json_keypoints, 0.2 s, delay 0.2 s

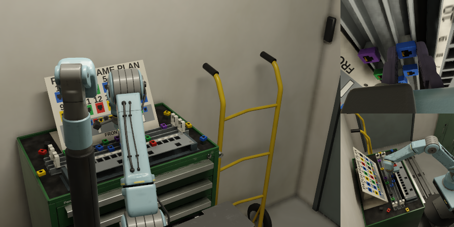R 590 -174 43, 0 0 -100, -100 1 0, 25. Base. Camera -705 373 886, 77 -45 -46, -50 -87 1
{"arm": {"points": [590.1, -173.7, 162.9, 612.3, -174.1, 42.8, 567.7, -173.8, 42.9]}, "base": [0.0, 0.0, 0.000]}

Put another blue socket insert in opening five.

{"arm": {"points": [587.9, -170.8, 188.8, 597.8, -171.1, 68.8, 577.8, -171.0, 68.9]}}
